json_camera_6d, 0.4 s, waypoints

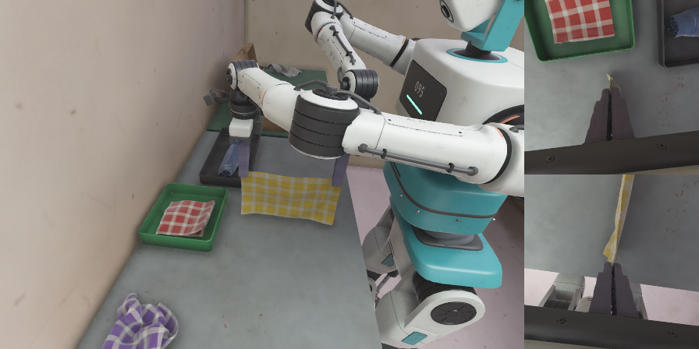R 199 16 783, -4 81 58, 11 -58 81, 3. L -50 -9 800, -4 81 58, 11 -58 81, 3. Base. Camera 624, 4 -81 -58
{"right": {"position": [0.199, 0.016, 0.783], "rotation": [-0.993, -0.099, 0.064, 0.110, -0.578, 0.809], "gripper": 0.003}, "left": {"position": [-0.050, -0.009, 0.800], "rotation": [-0.993, -0.097, 0.067, 0.111, -0.577, 0.809], "gripper": 0.003}, "base": [0.000, 0.000, 0.000]}

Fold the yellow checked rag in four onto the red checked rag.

{"right": {"position": [0.195, 0.044, 0.776], "rotation": [-0.993, -0.100, 0.065, 0.111, -0.579, 0.808], "gripper": 0.000}, "left": {"position": [-0.054, 0.019, 0.793], "rotation": [-0.993, -0.098, 0.066, 0.111, -0.580, 0.807], "gripper": 0.000}, "base": [0.000, 0.000, 0.001]}
